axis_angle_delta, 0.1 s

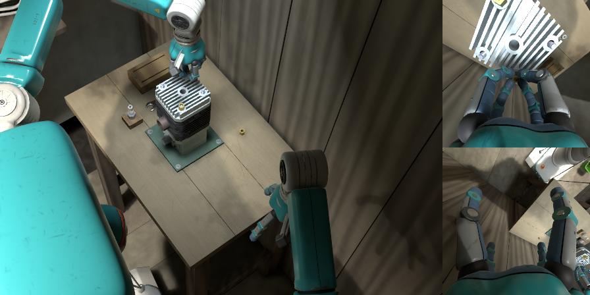R 454 -160 318, 0 0 -100, -1 100 0, 126, tips 0 -73 123, 72 0 123, 0 72 123, -72 0 123. L 461 314 236, 1 0 -100, -100 -2 -1, 11, tips 0 12 122, 12 0 123, 0 -12 123, -12 0 123. Base. Camera 94 -497 1399, 26 43 -86, 89 -45 4

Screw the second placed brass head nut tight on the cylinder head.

right position: 0.0 0.0 0.0; middle: 0.0 0.0 0.0
left position: 0.0 0.0 0.0; rotation: -0.02 0.02 1.00 19.3; gripper: 1.6; thumb: 0.0 0.3 0.0; index: 0.2 0.0 0.0; middle: 0.0 -0.3 0.0; ring: -0.2 0.0 -0.1
